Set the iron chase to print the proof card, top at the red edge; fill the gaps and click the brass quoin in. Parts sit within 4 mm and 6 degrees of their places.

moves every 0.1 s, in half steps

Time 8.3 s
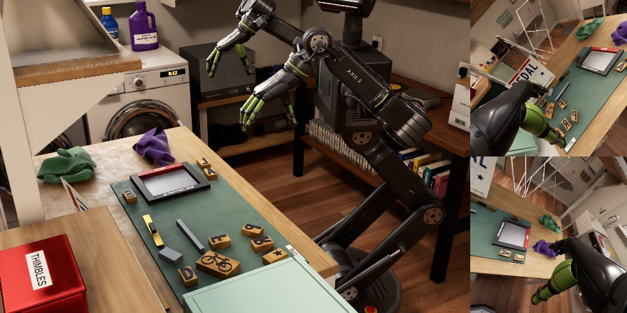C526 R494618635499600500401499489096t515488623i521606624m504606625r487607622l472604602e513587714 L518619531501600500599499512096t515512623i521394624m504394625r487393622l472396602e599618526

R502498502 L502498502
R502492502 L502492502
R502480502e500482498 L502480502e500484500
R502464504e500464498 L502462504e500468500
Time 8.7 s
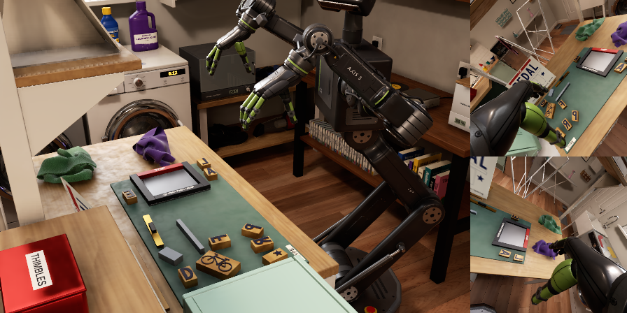C526 R494615635500600500401500489096t515488623i521606624m504606625r487607622l472604602e513586713 L518616531501600500599499512096t515512623i521394624m504394625r487393622l472396602e599617526

R502450504e502454498 L502448504e500456500
R502448504e502456496 L502448504e500452502
R502454502e500458496 L502454502e500458500
R504456502e500456496 L502454502e500458500
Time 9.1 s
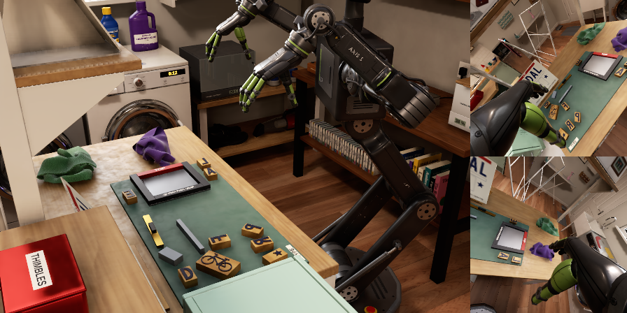C526 R494605635499600500401499489096t515488623i521606624m504606625r487607622l472604602e514576713 L518607531501600500599499512096t515512623i521394624m504394625r487393622l472396602e599606526

R504456502e500456496 L502454502e500458500
R502458502e500458498 L502458502e500464500
R502472502e496466498 L502472504e500478498
hold
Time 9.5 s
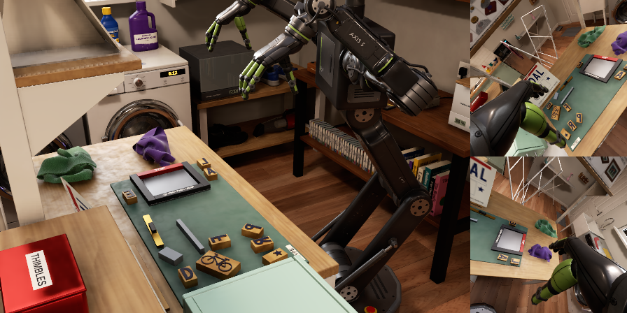C526 R494597635499600500401499489096t515488623i521606624m504606625r487607622l472604602e513567713 L518599531501600500599499512096t515512623i521394624m504394625r487393622l472396602e599598526

hold
hold
hold
hold
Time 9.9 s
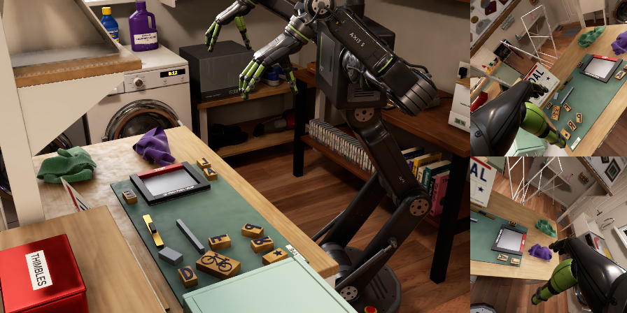C526 R494597635499600500401499489096t515488623i521606624m504606625r487607622l472604602e513567714 L518599531501600500599499512096t515512623i521394624m504394625r487393622l472396602e599598526

B501499501
B507495506
B517487515
B529479524
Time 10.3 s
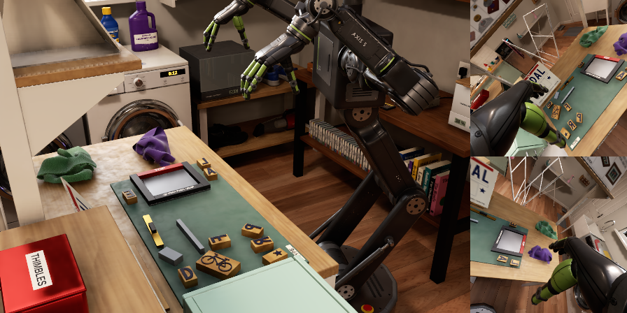C526 R491597634499600500401499486096t515488623i521606624m504606625r487607622l472604602e509567714 L519599531500600501599500515096t515512623i521394624m504394625r487393622l472396602e599598528

B539473532
B545469537
B548467540
B548467540
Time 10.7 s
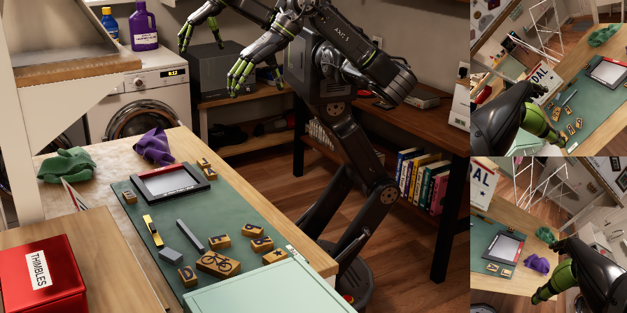C526 R473597635500600499403500476096t515488623i521606624m504606625r487607622l472604602e483567715 L511599535501600500597499524096t515512623i521394624m504394625r487393622l472396602e593598539

B545469538
B538474532
B529480524
B518487515
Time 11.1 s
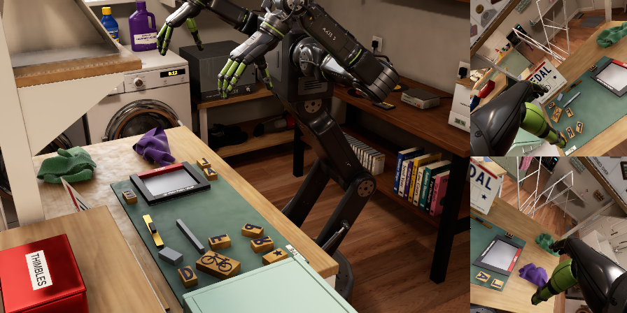C526 R457598631500600500406500466096t515488623i521606624m504606625r487607622l472604602e460566712 L505599536501600501594499534096t515512623i521394624m504394625r487393622l472396602e586599549

L510496502
hold
hold
R500498502
